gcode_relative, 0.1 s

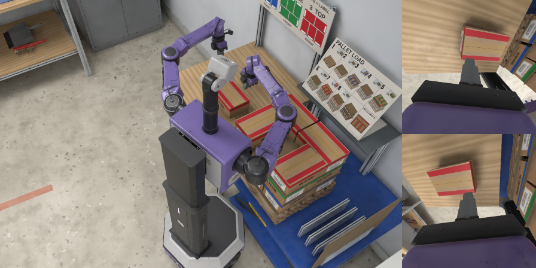R 504 178 259, 7 22 -97, -26 -94 -23, 0. L 569 421 257, -6 -23 -97, -26 -94 24, 0. Base. Camera -631 -660 1705, 41 43 -80, 71 -70 -2

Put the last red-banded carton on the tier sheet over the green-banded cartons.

T1 G91 G1 X0.5 Y0.0 Z-19.8
T2 G91 G1 X0.1 Y0.3 Z-19.8 A0.0 B0.0 C0.0 S0.5
